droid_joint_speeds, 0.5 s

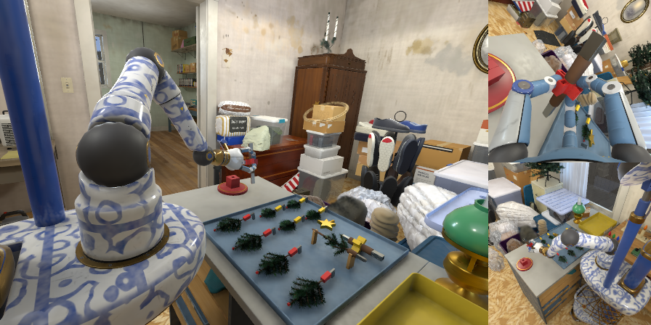R joints -69 56 -31 112 41 -46 77, 602 321 165, 96 14 -26, 23 -90 37, 25, tips 0 -22 146, 16 11 145, -17 11 145. Torso joints 578. Base. Camera 7 -445 456, 56 77 -29, 82 -58 5

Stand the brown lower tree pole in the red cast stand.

[0.22, 0.16, 0.21, -0.05, -0.81, -0.83, 0.88, 0.93, 0.000, 0.000, 0.000, 0.002, -0.001, -0.001, 0.000, 0.000, 0.000, -0.002, 0.000, 0.000, 0.000]
